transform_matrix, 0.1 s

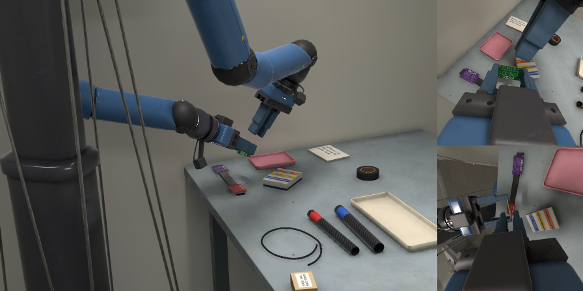R 478 -223 942, -27 47 -84, 74 -45 -49, 16. L 455 -191 903, 71 -43 -56, -50 -86 2, 49. Camera -1180 -741 1539, 88 33 -34, 34 -94 -5
right matrix: 0.611 0.745 -0.269 0.478 0.758 -0.452 0.471 -0.223 0.229 -0.492 -0.840 0.942; gripper: 0.016
left matrix: 0.493 -0.503 0.710 0.455 -0.266 -0.864 -0.428 -0.191 0.828 0.023 -0.560 0.903; gripper: 0.049

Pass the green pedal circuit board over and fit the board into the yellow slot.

right matrix: 0.618 0.741 -0.262 0.477 0.751 -0.460 0.473 -0.220 0.230 -0.489 -0.841 0.939
left matrix: 0.477 -0.509 0.716 0.456 -0.264 -0.860 -0.436 -0.195 0.839 0.019 -0.545 0.905; gripper: 0.044
